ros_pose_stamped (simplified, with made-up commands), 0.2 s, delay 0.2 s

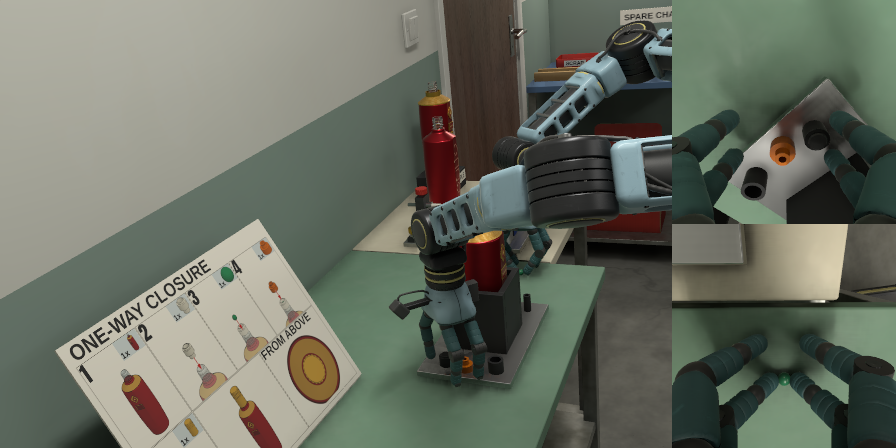R 475 -272 16, 0 0 -100, -99 12 0, 25, tips 19 -21 131, 19 20 131, -19 13 131, -19 -13 132. L 533 123 34, 0 0 -100, 62 -79 0, 71, tips 19 44 131, 19 -43 131, -19 -44 131, -19 44 131. Base. Camera 276 1145 673, 35 -87 -35, -94 -33 -14
right_pose: {position: {x: 0.4752, y: -0.2719, z: 0.0163}, orientation: {x: 0.663, y: -0.749, z: -0.001, w: 0.001}}
right_gripper: {position: 0.0246}
right_thumb: {thumb_x: 0.0187, thumb_y: -0.0206, thumb_z: 0.1313}
right_index: {index_x: 0.0186, index_y: 0.0202, index_z: 0.1312}
right_middle: {middle_x: -0.0186, middle_y: 0.0126, middle_z: 0.1314}
right_ring: {ring_x: -0.0186, ring_y: -0.0125, ring_z: 0.1316}
left_pose: {position: {x: 0.5329, y: 0.1233, z: 0.0338}, orientation: {x: -0.945, y: -0.326, z: 0.000, w: 0.000}}
left_gripper: {position: 0.0710}
left_thumb: {thumb_x: 0.0186, thumb_y: 0.0438, thumb_z: 0.1311}
left_index: {index_x: 0.0186, index_y: -0.0433, index_z: 0.1312}
left_middle: {middle_x: -0.0186, middle_y: -0.0436, middle_z: 0.1312}
left_ring: {ring_x: -0.0186, ring_y: 0.0436, ring_z: 0.1310}
base: {forward: 0.0000, left: 0.0000, turn_left: 0.000}

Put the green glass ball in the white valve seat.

right_pose: {position: {x: 0.4751, y: -0.2716, z: 0.0375}, orientation: {x: 0.663, y: -0.749, z: -0.001, w: 0.001}}
right_gripper: {position: 0.0251}
right_thumb: {thumb_x: 0.0187, thumb_y: -0.0205, thumb_z: 0.1314}
right_index: {index_x: 0.0186, index_y: 0.0203, index_z: 0.1313}
right_middle: {middle_x: -0.0186, middle_y: 0.0080, middle_z: 0.1304}
right_ring: {ring_x: -0.0186, ring_y: -0.0068, ring_z: 0.1295}
left_pose: {position: {x: 0.5330, y: 0.1234, z: 0.0337}, orientation: {x: -0.945, y: -0.326, z: 0.001, w: 0.000}}
left_gripper: {position: 0.0715}
left_thumb: {thumb_x: 0.0186, thumb_y: 0.0441, thumb_z: 0.1311}
left_index: {index_x: 0.0186, index_y: -0.0434, index_z: 0.1312}
left_middle: {middle_x: -0.0186, middle_y: -0.0440, middle_z: 0.1312}
left_ring: {ring_x: -0.0186, ring_y: 0.0440, ring_z: 0.1309}
